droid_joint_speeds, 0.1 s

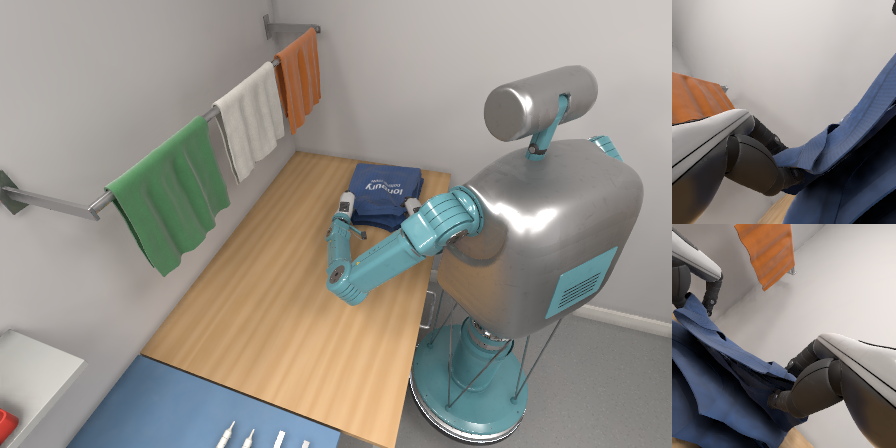R joints 42 -7 -96 84 -53 -107 93, 441 75 855, 77 -16 -62, 61 -12 78, 2, tips 14 35 125, 22 51 126, 6 52 126. L joints 25 46 -38 86 12 22 35, 578 224 856, 67 -48 -57, -46 33 -82, 3, tips 19 -33 125, 22 -52 126, 4 -49 126. Torso joints 280. Base. Camera -352 673 1730, 67 -27 -69, -43 -90 -6

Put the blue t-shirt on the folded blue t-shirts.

[-0.17, -0.03, 0.03, -0.08, -0.22, 0.06, 0.01, 1.00, 0.000, 0.000, 0.000, 0.000, 0.000, 0.000, 0.000, 0.000, 0.000, -0.11, 0.03, 0.05, 0.00, 0.01, 0.08, -0.04, 1.00, 0.000, 0.000, 0.000, 0.000, 0.000, 0.000, 0.000, 0.000, 0.000, 0.007, 0.000, 0.000, 0.00]
